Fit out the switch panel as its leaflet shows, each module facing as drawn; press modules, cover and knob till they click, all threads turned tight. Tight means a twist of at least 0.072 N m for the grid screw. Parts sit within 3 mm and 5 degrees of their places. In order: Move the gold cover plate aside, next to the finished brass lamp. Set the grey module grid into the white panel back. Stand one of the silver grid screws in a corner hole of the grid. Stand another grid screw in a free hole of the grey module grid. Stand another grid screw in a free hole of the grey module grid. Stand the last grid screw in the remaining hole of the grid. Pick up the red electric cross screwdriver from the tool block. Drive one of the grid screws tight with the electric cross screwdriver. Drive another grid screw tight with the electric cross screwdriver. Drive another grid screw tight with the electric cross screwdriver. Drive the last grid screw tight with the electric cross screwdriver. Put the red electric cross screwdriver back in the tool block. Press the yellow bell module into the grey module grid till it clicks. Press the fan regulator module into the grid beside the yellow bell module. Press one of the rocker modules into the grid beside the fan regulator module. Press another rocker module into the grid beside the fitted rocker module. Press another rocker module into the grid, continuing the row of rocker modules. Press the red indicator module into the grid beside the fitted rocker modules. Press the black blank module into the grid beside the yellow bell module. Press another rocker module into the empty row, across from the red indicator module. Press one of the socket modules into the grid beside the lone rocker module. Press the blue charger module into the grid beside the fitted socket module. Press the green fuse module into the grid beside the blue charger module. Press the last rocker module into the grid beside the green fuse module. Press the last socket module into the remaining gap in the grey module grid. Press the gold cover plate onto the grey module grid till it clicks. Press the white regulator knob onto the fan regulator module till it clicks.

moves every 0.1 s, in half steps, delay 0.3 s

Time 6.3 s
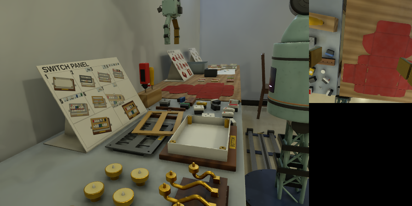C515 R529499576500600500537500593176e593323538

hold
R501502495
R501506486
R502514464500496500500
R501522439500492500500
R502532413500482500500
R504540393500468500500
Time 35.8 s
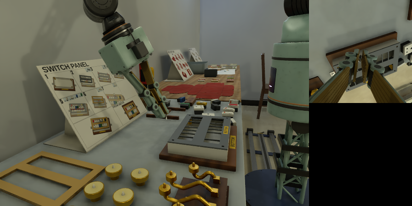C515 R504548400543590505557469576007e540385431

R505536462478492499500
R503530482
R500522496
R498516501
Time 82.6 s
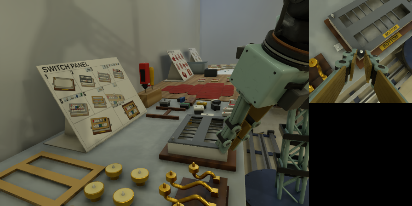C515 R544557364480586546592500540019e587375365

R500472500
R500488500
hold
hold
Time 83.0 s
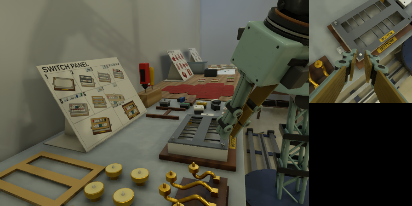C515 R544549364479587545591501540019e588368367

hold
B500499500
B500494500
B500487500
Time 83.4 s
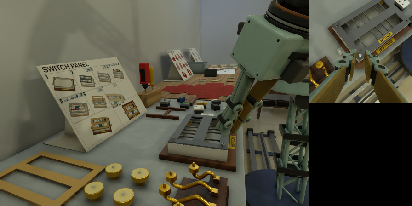C515 R544547364480586546592500540019e588367367

B500478500
B500469500
B501461500
B501454500
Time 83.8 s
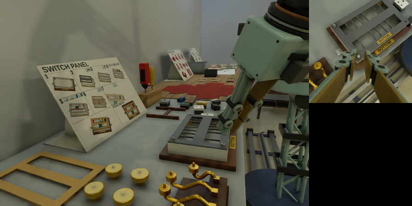C515 R545547367480586546592500540019e590368371

B500448499
B500443499
B501438500
B501435500
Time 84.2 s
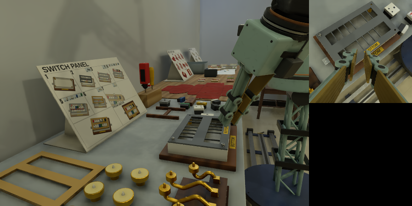C515 R551548383480586546592500540019e597368389

B500433500
B501433500
B501433500
B500435499
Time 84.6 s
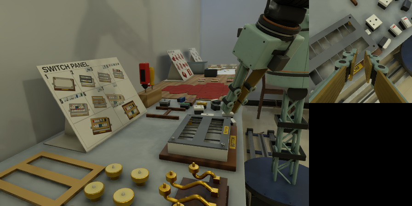C515 R560547405480586546592500540019e604368408

B501437499
B501440500
B500445500
B501450500
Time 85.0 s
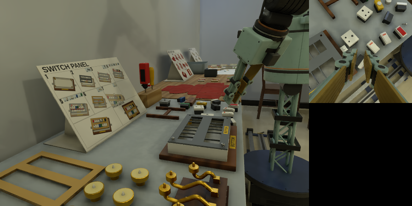C515 R570547432480586546592500540019e615367435

B501457500
B500464500
B500473500
B500481500
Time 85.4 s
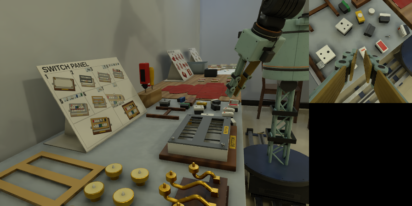C515 R579547454480586546592500540019e623367457

B500489499
hold
hold
hold
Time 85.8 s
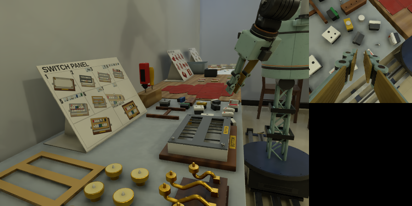C515 R583547466480587546592500540019e628367469

hold
hold
hold
hold
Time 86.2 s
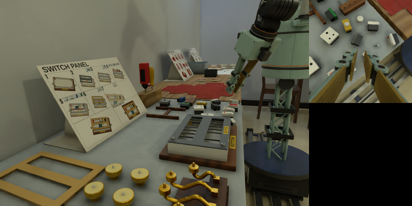C515 R584547467480586546592500540019e628367470

R492502507
R483504515499502498500
R464506530495502491500
R446508546491500484500
R428510563486494476500
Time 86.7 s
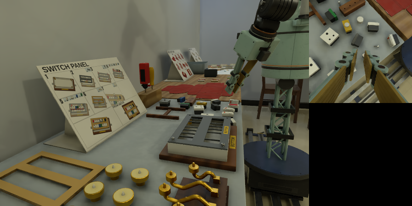C515 R583548468480586546592500540019e628367470

R421512570478490471500
R417512572474486471500
R418512574472482477500
R422512572472482484500
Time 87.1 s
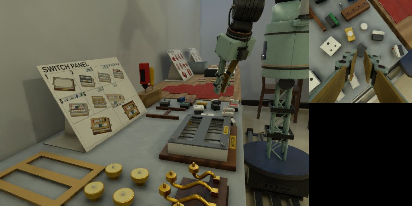C515 R571550478491591540590491542019e615366480

R424512572472480488500
R425514570473478493500
R427514569476478498500
R428514568479478503500
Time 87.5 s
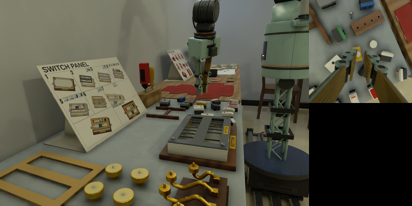C515 R552553495503598519581487557019e590363509

R434522562482478506500
R446540550487482505500
R463552536493488504500
R482544517498494504500
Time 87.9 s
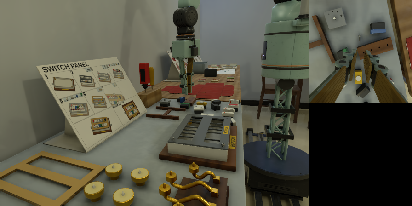C515 R538556508502600505572495570019e580363524

R495530503499498503500
R501516497
R502510499
hold
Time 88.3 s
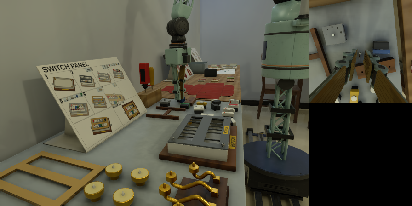C515 R531565514501600500566500575019e572371533

hold
hold
R500510500500498500500
R500518500
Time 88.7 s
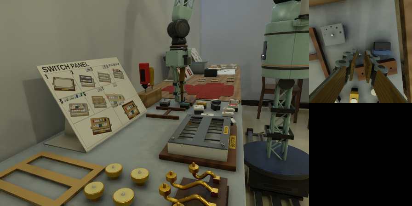C515 R531567514500600500566500575019e572373533

R500522500
R499516498
R499512498
R500508500500500500488
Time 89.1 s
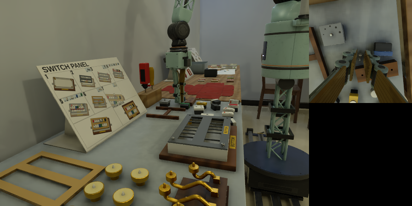C515 R531570514500600500566500575019e571375532

hold
hold
hold
hold
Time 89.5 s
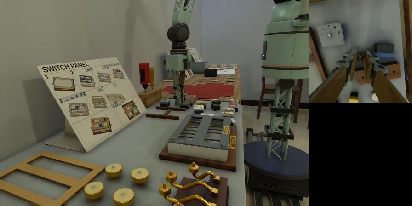C515 R531572514500600500566500575008e570377532

R500492500500500500497
R501482497
R503464485500498500500
R506454466500496500500
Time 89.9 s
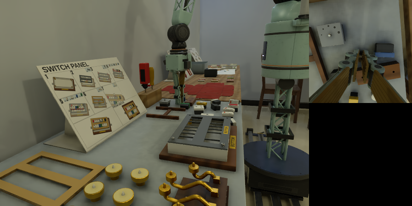C515 R531571514500600500566500575008e570377532

R510458434500490500500
R514474406502484499500
R516486386502480499500
R516492381500480500500
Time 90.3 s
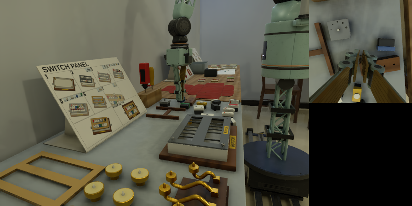C515 R532564509500600499564501577008e573371530

R516498381498480501500
R519500382498480501500
R518504385497480499500
R517508390497482499500
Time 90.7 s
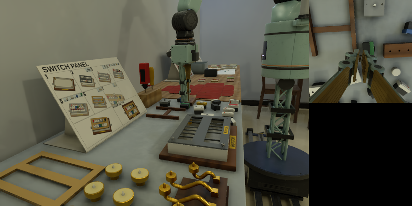C515 R536561485500600501552499585008e581371516

R512522414497486499500
R509532441497492502500
R504532472
R501524490496498500500
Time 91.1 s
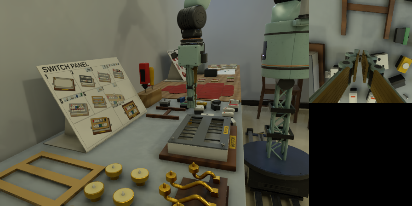C515 R539562461501600502540498592008e589377501

R500516500
R498512501
hold
R498500501
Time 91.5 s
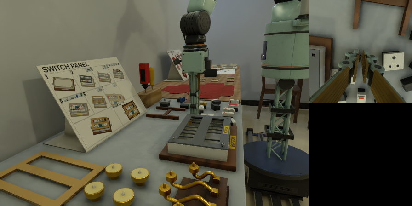C515 R540568455500600501537499593008e590384496

hold
hold
R500506500
R500512500
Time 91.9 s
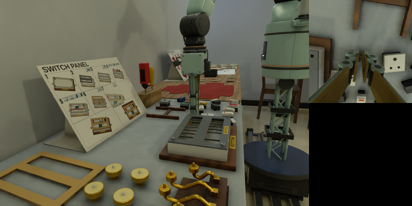C515 R540569456500600500537500593008e590385496

R500516500500498500500
R500514500500498500512
hold
hold
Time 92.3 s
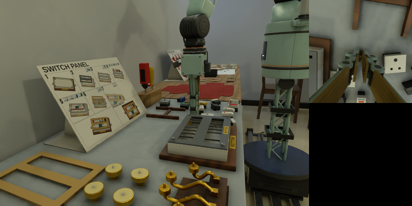C515 R540571456500600500537500593008e589387496

hold
R500498500
R500488500
R498476501
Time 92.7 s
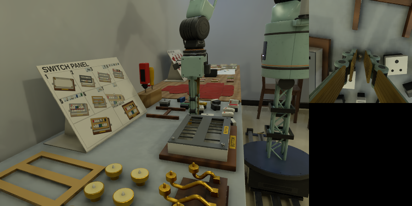C515 R540571456500600500536500593020e589387496

R497470502496500489500
R495474503489502474500
R491482505483502459500
R492488502478500448500
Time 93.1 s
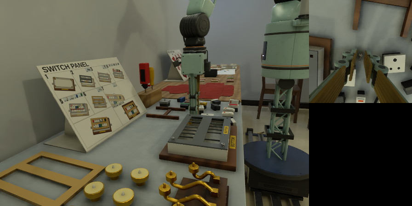C515 R540568456501600500536500593020e589385496

R493494500475500443500
R493496500475500445500
R497498499475502450500
R500498500477502453500
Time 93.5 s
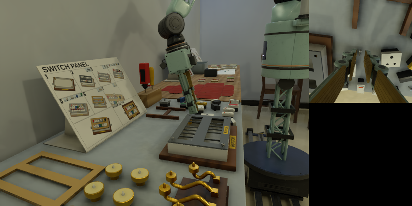C515 R539564456529595490537499593020e580392506

R504502500480502458500
R506506499485502471500
R504514500
R503514501
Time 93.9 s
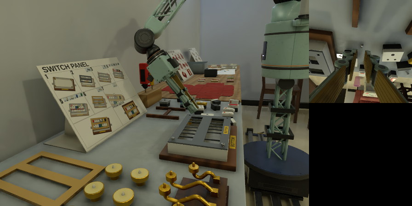C515 R538563456561576477537499593020e567424519

hold
hold
hold
R500508500499504498500
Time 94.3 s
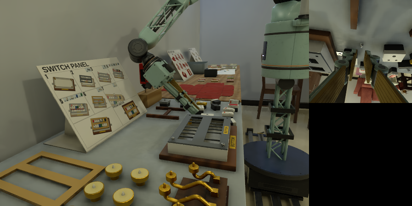C515 R539566456565571474537500593020e566432521

R501516502499508498500
R501522502500508500500
R501518502
R500514500
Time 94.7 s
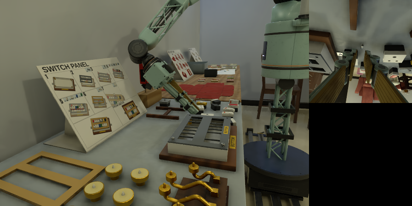C515 R539567456565571472539500592020e566433521

R500508500498500501487
hold
R500500500
hold
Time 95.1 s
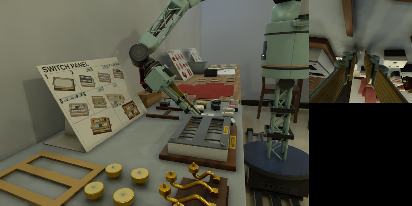C515 R539570457564571471541500591020e565434522

hold
hold
R499498498500500500497
R499486498
R499474498497496502500
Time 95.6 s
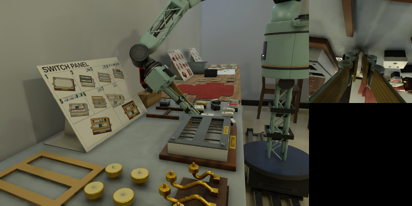C515 R539570457564571470542501591008e565434522

R496468493484484512500
R493470488469470523500
R490474483460460531500
R491480484456454535500
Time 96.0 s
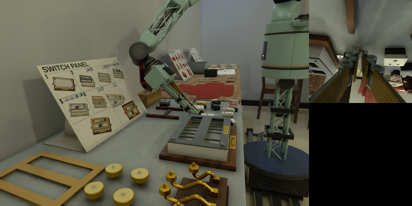C515 R539567456564571470541502591007e565432522

R493484483454452536500
R493484483457452537500
R490486483458452539500
R491486480459452540500
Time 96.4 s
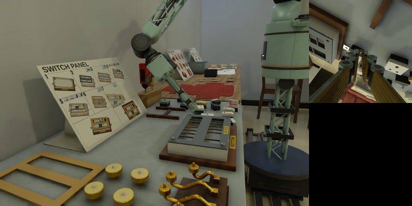C515 R537562453558574466511533594007e566420521

R492486482461452539500
R492486482462450541500
R490486483463450543500
R493486483465452544500
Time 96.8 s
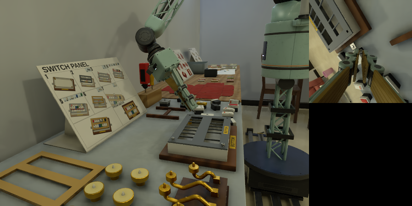C515 R535559449549578461467558574007e567410521

R493486483469452542500
R493488483470450543500
R490488483470450543500
R493488483473452544500
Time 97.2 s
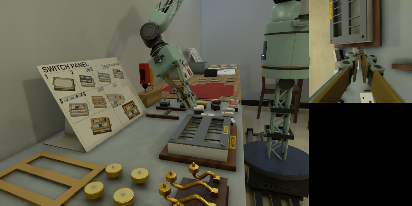C515 R533556446540580455428558538007e569401520

R493490483474454543500
R492490482476454542500
R489492481478456541500
R489504481484468532500
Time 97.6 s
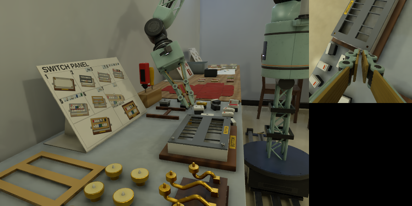C515 R532554442532581451406535496007e571395520

R493516483491482519500
R494518490496492509500
R498514497
hold
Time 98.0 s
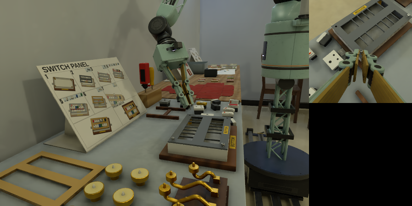C515 R530553438525581447407504463007e572391518

hold
R500500500
hold
hold
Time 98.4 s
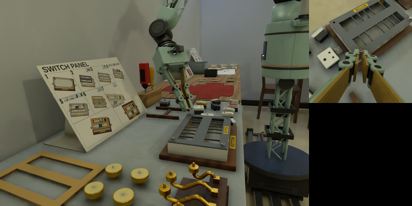C515 R529556437524581446408500460007e572394518

R500504500
R501508502
R500510500
R498510501
R500510500
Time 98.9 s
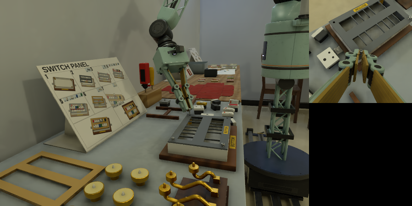C515 R529556437523581446408500460007e572394518

R500512500
hold
hold
hold
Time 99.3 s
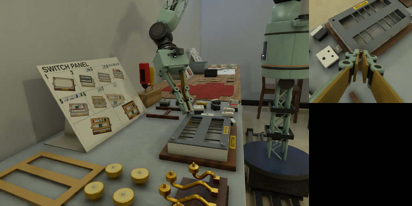C515 R529558437524581446408500460007e572396517

R500500500500500500511
hold
hold
hold
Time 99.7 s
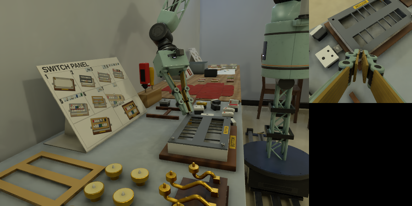C515 R529559437523581446408500460007e572397517

hold
R500492500
R501480502
R512460512503498505500
R528448523509494511500
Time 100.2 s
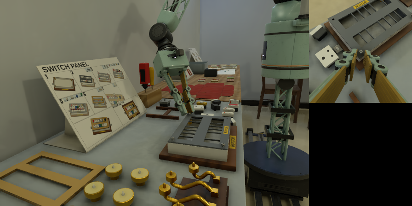C515 R529559437524581446408500460019e572396517

R547454537522486526500
R562476547533478541500
R572492551539468551500
R573498552540462556500
